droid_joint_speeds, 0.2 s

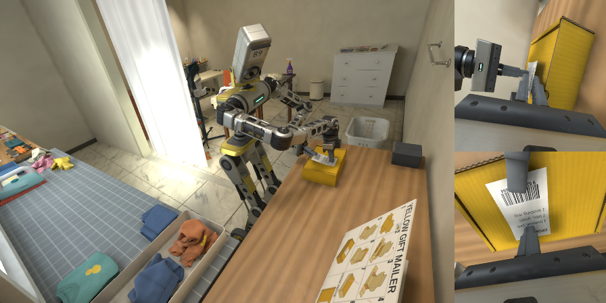R joints 76 6 -89 74 69 -83 68, 492 26 88, 14 1 -99, -2 100 0, 0. L joints 45 35 -104 120 136 75 13, 403 30 93, 92 -33 -19, -21 0 -98, 9. Torso joints 418. Base. Camera 677 -975 773, -57 64 -52, 80 58 -15

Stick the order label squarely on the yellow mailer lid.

[0.00, 0.00, 0.00, 0.01, 0.00, -0.01, 0.01, 1.00, -0.01, 0.03, -0.01, 0.11, -0.01, 0.07, -0.08, 0.89, -0.001, 0.000, 0.000, 0.00]
